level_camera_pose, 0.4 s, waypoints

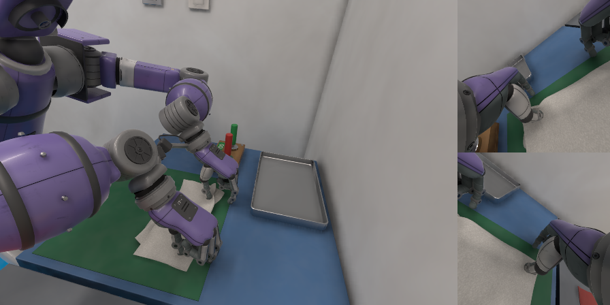R -30 380 288, 1 100 -1, 97 -1 -25, 25, tips 15 19 124, 15 75 125, 6 44 74, -10 40 66. L 11 379 452, 4 100 -1, -97 4 25, 25, tips 15 -19 124, 15 -74 125, 6 -43 74, -10 -40 66. Base. Camera 397, 4 48 87, 100 -9 0
R493595322501600499597499475025t500500500i500500500m500500500r500500500 L503595363504600499403504525025t500500500i500500500m500500500r500500500 B500500500

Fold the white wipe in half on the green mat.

R490595323t501500500m500500499 L501595364504600499403504525025t501500500r500500501
